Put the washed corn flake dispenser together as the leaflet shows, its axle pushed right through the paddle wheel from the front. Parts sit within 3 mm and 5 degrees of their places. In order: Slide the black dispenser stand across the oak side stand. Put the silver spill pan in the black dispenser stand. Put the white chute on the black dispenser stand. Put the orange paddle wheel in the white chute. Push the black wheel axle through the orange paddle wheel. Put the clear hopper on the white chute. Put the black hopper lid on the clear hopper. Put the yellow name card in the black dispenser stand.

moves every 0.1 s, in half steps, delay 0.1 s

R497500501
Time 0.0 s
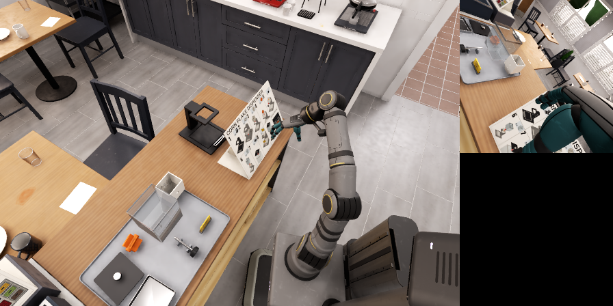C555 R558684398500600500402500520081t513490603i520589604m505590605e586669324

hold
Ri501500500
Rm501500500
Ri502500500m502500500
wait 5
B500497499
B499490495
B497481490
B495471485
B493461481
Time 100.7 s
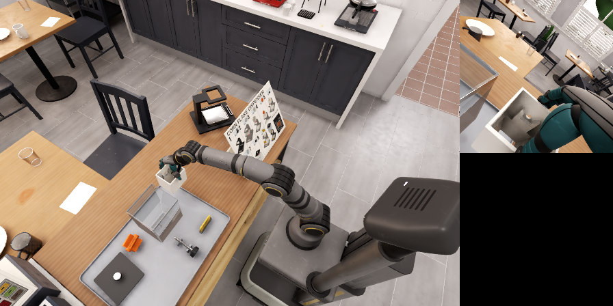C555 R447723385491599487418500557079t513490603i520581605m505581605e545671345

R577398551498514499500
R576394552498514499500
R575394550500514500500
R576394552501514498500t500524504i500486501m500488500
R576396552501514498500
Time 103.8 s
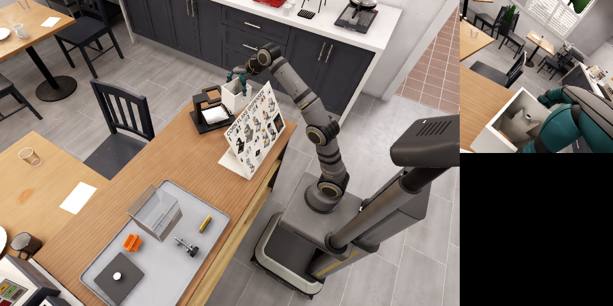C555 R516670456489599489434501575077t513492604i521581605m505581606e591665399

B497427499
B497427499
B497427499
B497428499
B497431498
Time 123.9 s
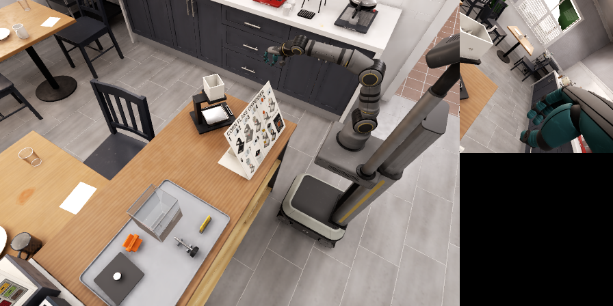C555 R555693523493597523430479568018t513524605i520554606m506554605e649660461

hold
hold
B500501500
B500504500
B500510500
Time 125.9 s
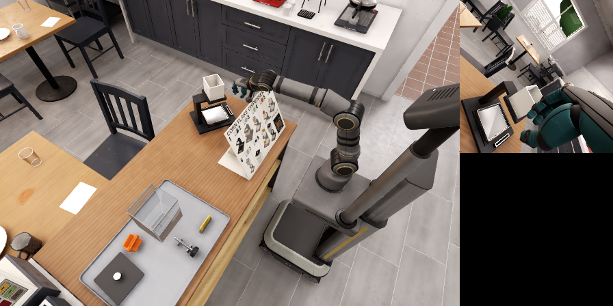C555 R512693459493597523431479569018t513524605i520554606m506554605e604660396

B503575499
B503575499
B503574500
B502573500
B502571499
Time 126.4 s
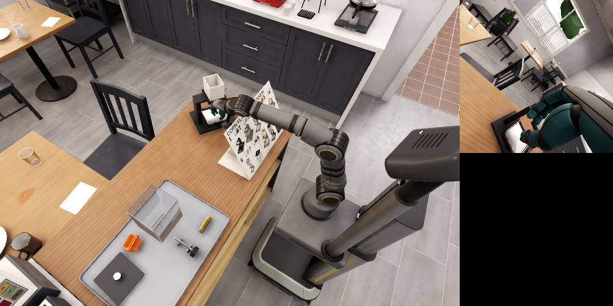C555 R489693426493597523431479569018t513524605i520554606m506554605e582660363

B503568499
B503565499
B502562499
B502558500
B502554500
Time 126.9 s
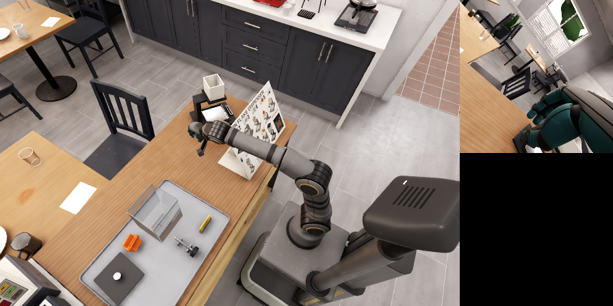C555 R470693398493597523431479569018t513524605i520554606m506554605e563660335

B502549499
B502544499
B502538500
B501533500
B501527500
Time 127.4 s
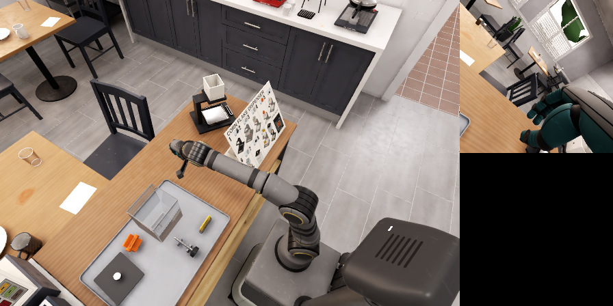C555 R457693380493597523431479569018t513524605i520554606m506554605e550660317

B501520500
B500513500
B500507500
hold
hold
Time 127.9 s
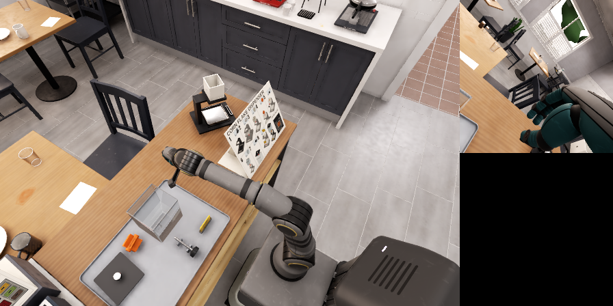C555 R454692374493597523431479569018t513524605i520554606m506554605e546660311

hold
hold
R483498479503498499500
R463498454504494501500
R440496424507490500500
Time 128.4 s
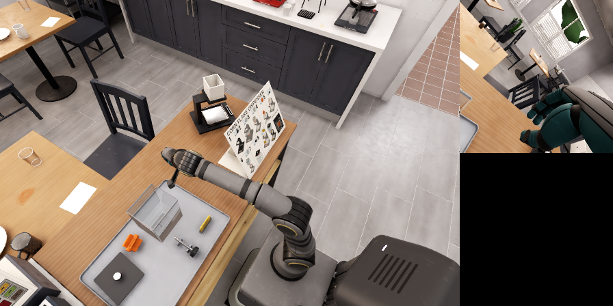C555 R451692371493597524430478568018t513524605i520554606m506554605e545660311

R426496408509488501500
R420500399512488500500
R417510397512488500500
R417524397512488500500
R419538398511486502500
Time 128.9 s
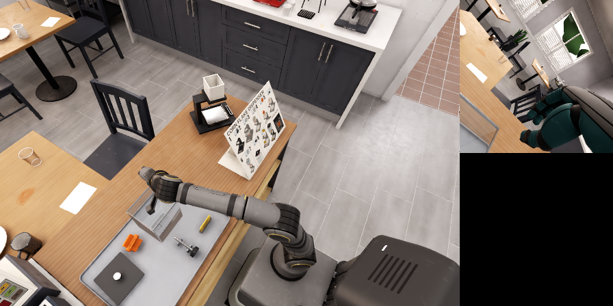C555 R434693351491595531425473560018t513524605i520554606m506554605e537663307

R424554402511486502500
R430568410511486502500
R437582420511486502500
R444596429511486502500
R453608440512486503500
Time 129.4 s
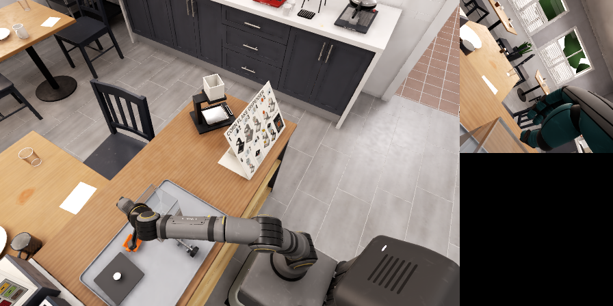C555 R419708332487592537419468550018t513524605i520554606m506554605e527669301

R460618448511488505500
R469624460511488505500
R476628467509486504500
R484630477509486504500
R489628483509486504500
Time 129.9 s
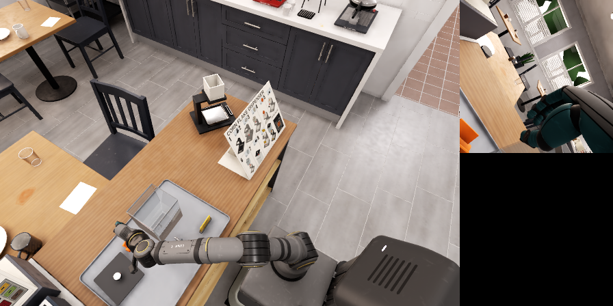C555 R412735323480588543416462539018t513524605i520554606m506554605e519677292

R495610489508490503500
R497586493506492502500
R500552500503494502500
hold
hold
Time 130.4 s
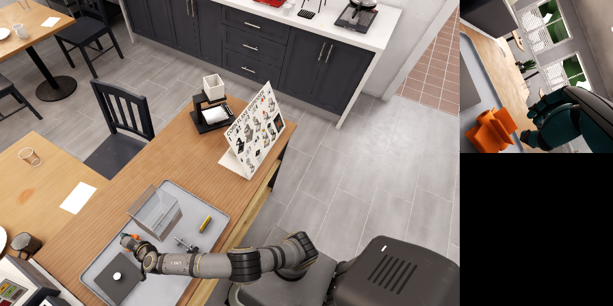C555 R411752322476586546414459532018t513524605i520554606m506554605e515685286

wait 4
R500498500
hold
hold
R501498503
hold
hold
R498516506
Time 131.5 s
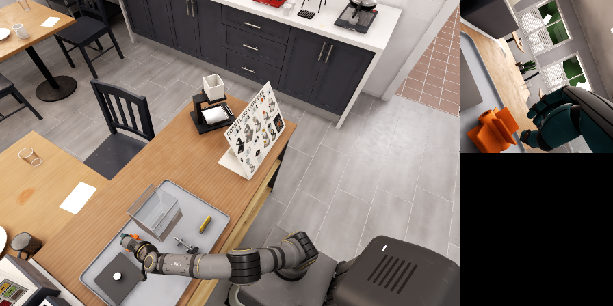C555 R411752322476586545415459532018t513524605i520554606m506554605e515685286

R497534508500502500500
R496546509
R496546509
R497538512
R497528512
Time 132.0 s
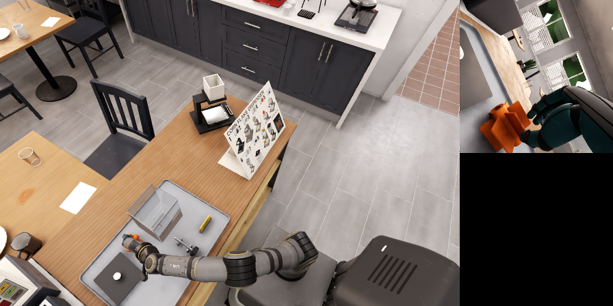C555 R410760323477586546415459533018t513524605i520554606m506554605e511690284

R497516508
R498508506
hold
hold
hold
Rt500504500i500496500m500497500
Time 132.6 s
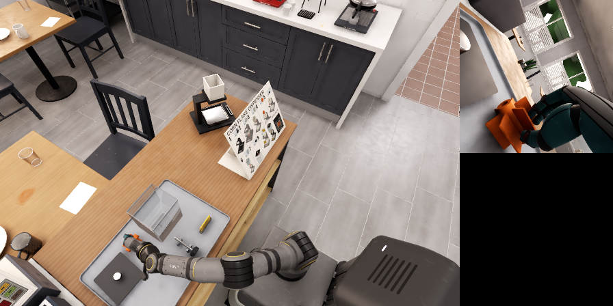C555 R409762324477586546415459533018t513524605i520554606m506554605e510692284

Rt500506500i500494500m500495500
Rt500506500i500494500m500495500
Rt500506500i500493500m500494500
Rt500506500i500493500m500494500
Rt500506500i500494500m500494500
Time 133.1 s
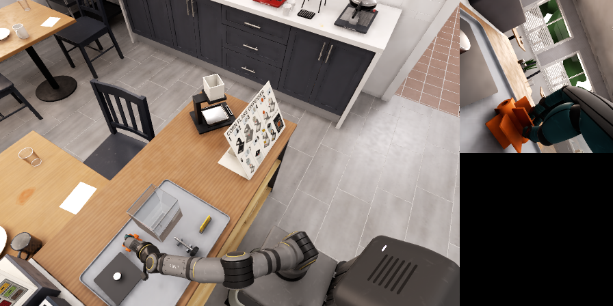C555 R409762324477586546415459533002t513531605i520546606m506547606e510692284

R502496501t500503499i500497499m500499499
R502482501499500494500t501506497i499496498m499498498
R500464500496500488500t501508497i499496498
R500448500493500478500t501509497i499496498m499496498
R499442497488500471500
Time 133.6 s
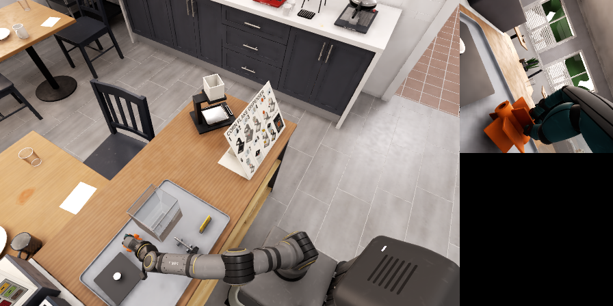C555 R409758324482588544413465534000t513533604i520544606m505546605e511688289

R499446497487500470500i499495499
R499454497489500473500t501507498
R501470498492498483500
hold
hold
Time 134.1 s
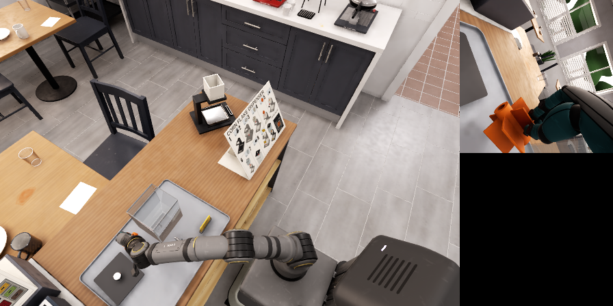C555 R410750323497592538408482535000t512533605i521544606m505545605e511685299

hold
hold
R503472495
R507442486498498499500
R513406477498496499500
R519384474499494497500
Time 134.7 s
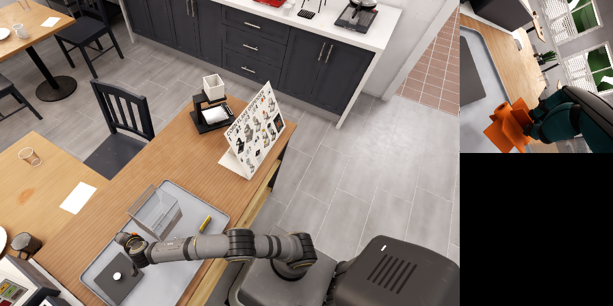C555 R410744321497593537408483535000t512533605i521543606m505545605e513682299

R523372477499492497500
R528368483499492497500
R533368493499490497500
R540370505498490499500
R548378525499490497500
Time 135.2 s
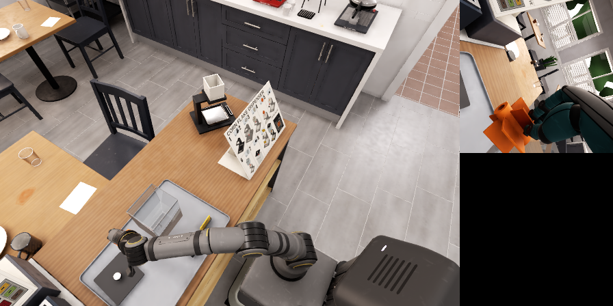C555 R415717317496593537406484529000t512533605i521543606m505545605e523672302

R555388544499490497500
R563404568498488496500
R568422586498488496500i498495498m500497499
R570442601498486496500
R569458610499486497500
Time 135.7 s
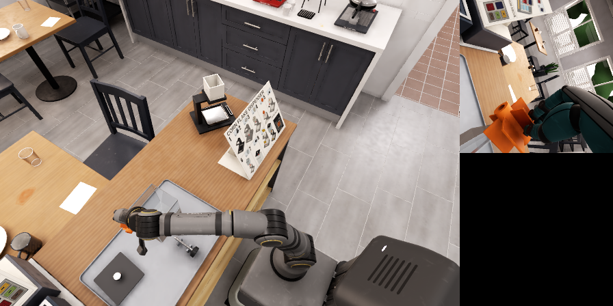C555 R428696329495593536403486521000t512533605i520543606m505546605e536663308

R566466618499484497500
R563468618498484496500
R558460615499484494500
R554452607499484494500
R544446586501484496500
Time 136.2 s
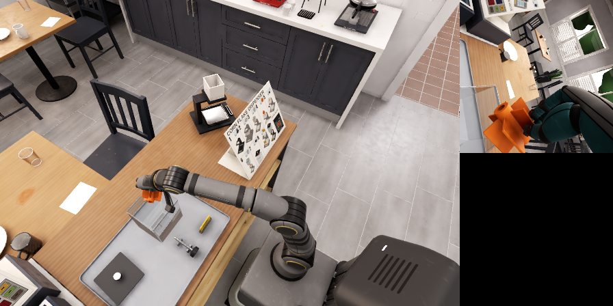C555 R442688352493594534401489510000t512533605i520543606m505546605e545660313

R531448561499486497500
R518464534
R507480514
hold
hold
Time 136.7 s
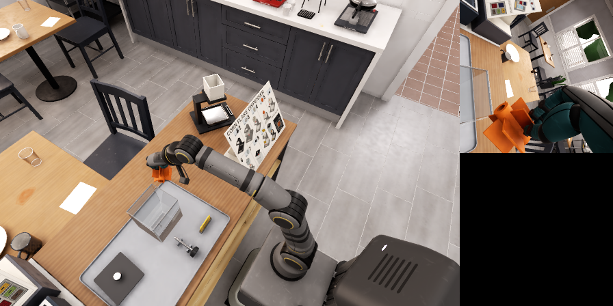C555 R447680362492594533400490502000t512533605i520543606m505546605e544661316

hold
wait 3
R501502503
hold
hold
hold
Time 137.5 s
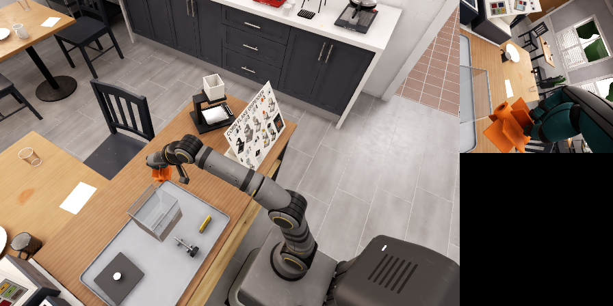C555 R447680362492594533400491502000t512533605i520543606m505546605e544661316

hold
B500497500
B500491500
B499484500
B499478500
B499471500
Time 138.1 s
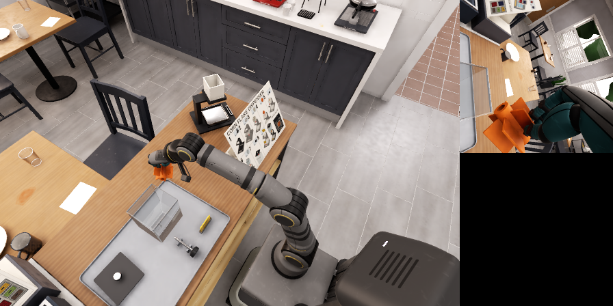C555 R449680366492594533400491502000t512533605i520543606m505546605e548661321

B499465500
Rt502509497 B498459500
B498454500
R502498501 B498448500
B498444500
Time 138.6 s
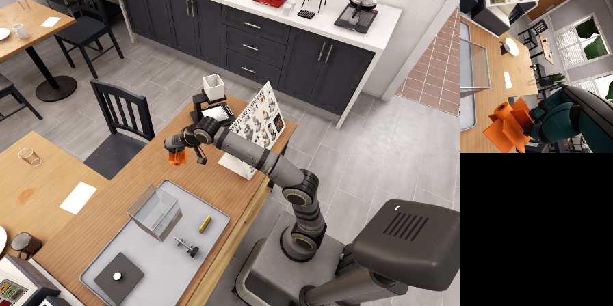C555 R462680383492594533400491502000t512533605i520543606m505546605e561661340

B498440500
B498436500
B498432500
B497430500
B497428500
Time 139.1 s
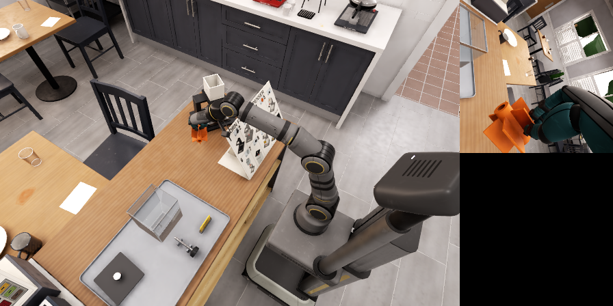C555 R481680411492594533400491502000t512533605i520543606m505546605e580661369

B497427500
B498426500
B498425500
B497425500
B497427500
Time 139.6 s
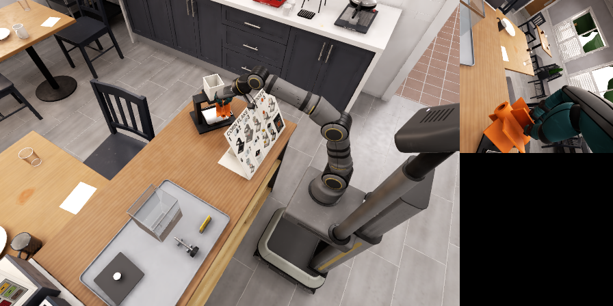C555 R503680444492594533400491502000t512533605i520543606m505546605e603661401

B497429501
B498431501
B498433500
B498436500
B498441500
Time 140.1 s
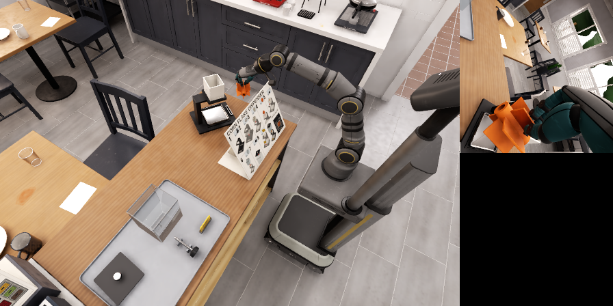C555 R524680475492594533400491502000t512533605i520543606m505546605e623661431

B498445500
B498450500
B498455500
B498461500
B499466500
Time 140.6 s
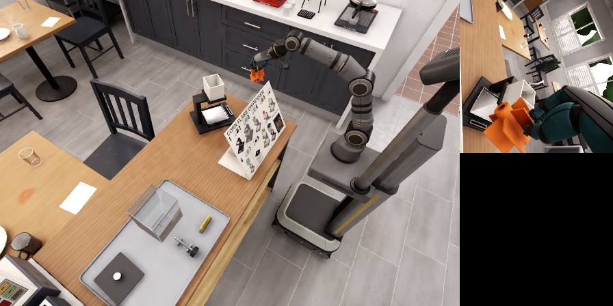C555 R540680497492594533400491502000t512533605i520543606m505546605e638661453

B499472500
B499479500
B499486500
B500493500
B500497501
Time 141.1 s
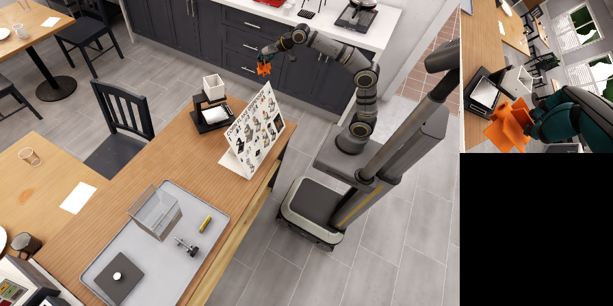C555 R546680507492594533400491502000t512533605i520543606m505546605e644661461

B500496506
B500492513
B500488520
B501484527
B501479533
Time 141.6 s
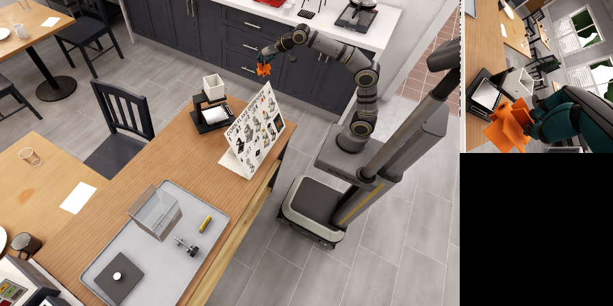C555 R546680504490594533400491498000t512533605i520543606m505546605e645661463

B501475540
B501472546
B501469552
B502465557
B502461562
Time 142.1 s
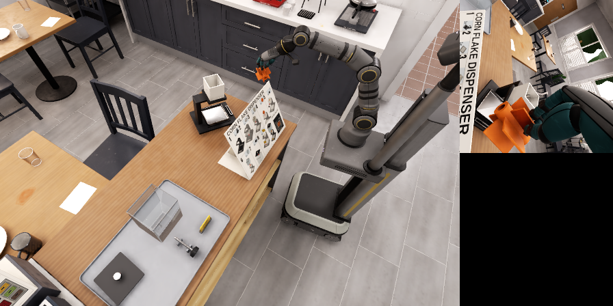C555 R544680494485594531402491481000t512533605i520543606m505546605e649661471

B502458567
B503456571
B503454575
B504452579
B504451581
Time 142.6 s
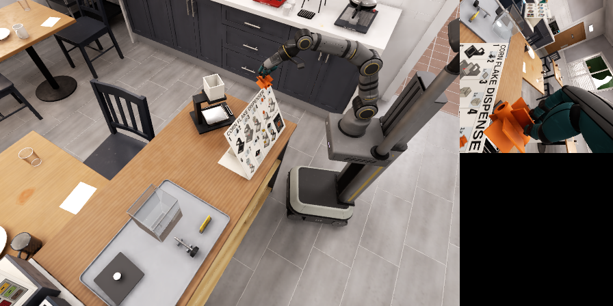C555 R544680479478594526410491457000t512533605i520543606m505546605e652661485

B504449583
B504448585
B504447586
B504447586
B504447586
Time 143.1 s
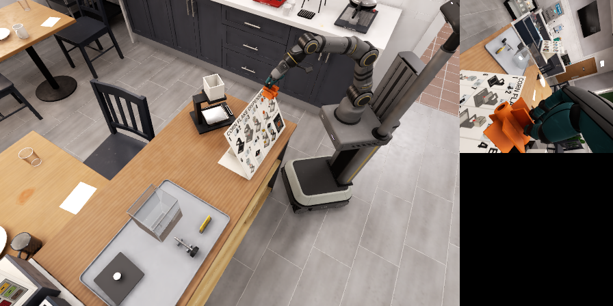C555 R550680462471594518428491431000t512533605i520543606m505546605e651661500

B504448585
B504449584
B504450582
B504451580
B503453577
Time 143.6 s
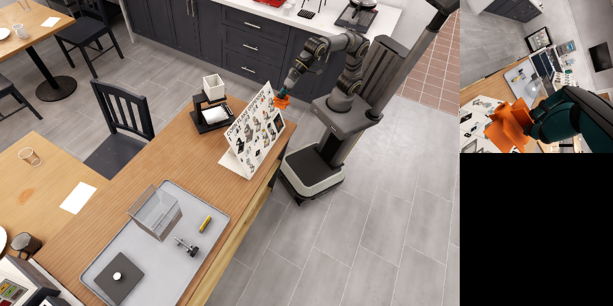C555 R561680447467594508453491412000t512533605i520543606m505546605e645661514

B503455574
B503457569
B502460565
B502463560
B502466555
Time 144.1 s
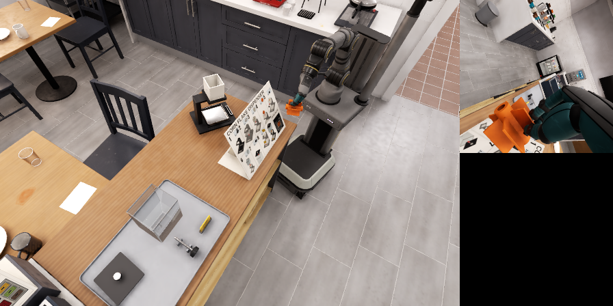C555 R573680438466594499477491403000t512533605i520543606m505546605e638661524

B502470549
B501474544
B501477537
B500481531
B500485524
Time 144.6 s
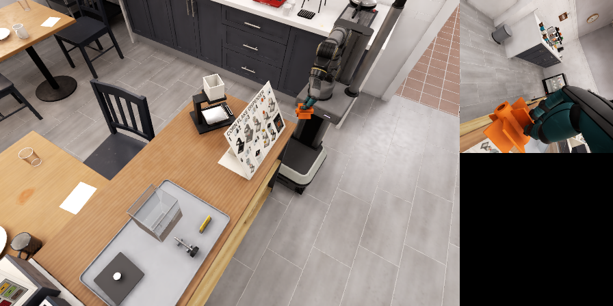C555 R582680434466594493494491401000t512533605i520543606m505546605e632661529

B500489517
B500494510
hold
hold
hold
